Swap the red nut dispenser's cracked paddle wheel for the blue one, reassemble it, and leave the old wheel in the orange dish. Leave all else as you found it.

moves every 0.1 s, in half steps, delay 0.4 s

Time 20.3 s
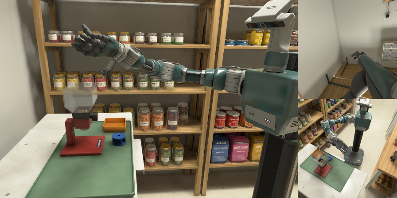C517 R443493413420442486511509401096t515463606i521630607m504630608r487631604l469625584e524540509

R460534534415522439500e487484452
R471552525421524438500e489486451
R483560517425526440500e492484454
R496568516429530441500e493486455
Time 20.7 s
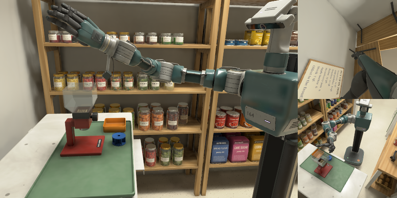C517 R427495425403491523486446417096t515463606i521630607m504630608r487631604l469625584e521538500

R503572523438528441500e496488469
R504568534450520442500e500490489
R504558540460510446500
R507548537466504451500
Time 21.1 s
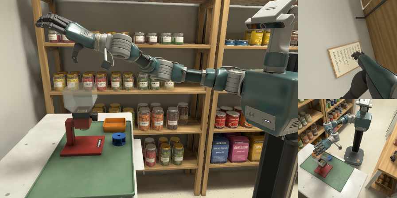C517 R422510431417547530444426463096t515463606i521630607m504630608r487631604l469625584e519536491

R512542528469500454500
R517536519471496458500e502498510
R522530515471494461500e503496514
R524522512472494465500
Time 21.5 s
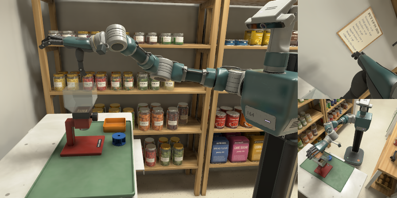C517 R424525439446583516416447491096t515463606i521630607m504630608r487631604l469625584e519535491

R526514505474492470500
R526512502477492472500
R526506502480492475500
R524502501480492478500e503496508
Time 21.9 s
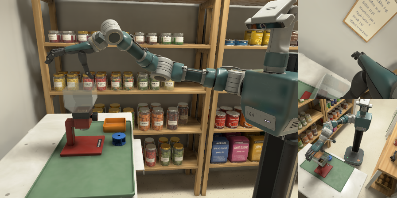C517 R428533442472596494404472497096t515463606i521630607m504630608r487631604l469625584e520535494

R523500499481492482500
R520498499485494486500
R517498497488494489500
R514496497490496490500
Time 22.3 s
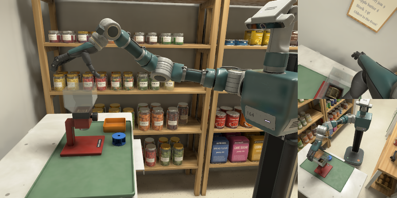C517 R434535442492597477401490494096t515463606i521630607m504630608r487631604l469625584e520535495

R511498500493498493500
R508498500496498496500
hold
hold
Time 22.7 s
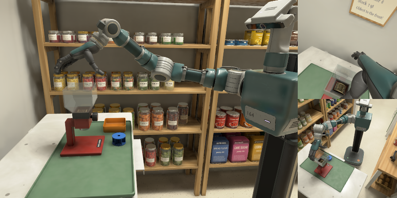C517 R437535441501595467400498491096t515463606i521630607m504630608r487631604l469625584e520535496

hold
hold
R504496498
hold
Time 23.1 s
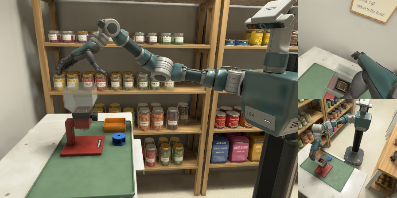C517 R438535441504594466401500490096t515463606i521630607m504630608r487631604l469625584e520535496

R506496500
hold
R504498498
hold
R501504501t500504504i500496504m500495504r500496504l502496505
R497518506t500505505i500495505r500495505l502495506
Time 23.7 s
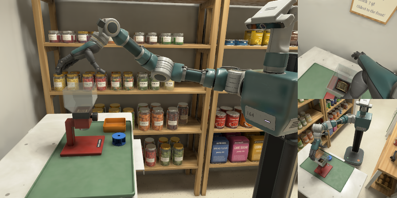C517 R438534441503594466401500490096t515463606i521630607m504630608r487631604l469625584e520535496

R495534511t500509507i500491507m500491507r500491507
R495542511t500510507i500494504m500495504r500495504l501495505
R499542507i500495504m500495504r500495504l501495505
R501536501t500501501i500496503m500496504r500496504
R503526500t500498498i500496503m500496503r500496503e502512510
